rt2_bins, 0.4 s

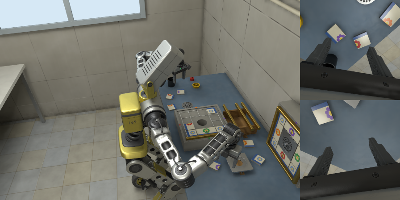R 351 -391 160, 0 0 -100, 68 -73 0, 74. L 319 377 162, 0 0 -100, -91 -41 0, 74. Base. Camera -69 -1103 1161, 8 79 -61, 98 -16 -8

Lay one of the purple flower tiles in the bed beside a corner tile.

0 127 146 117 128 128 181 83 128 128 128 128 128 128 84 128 128 128
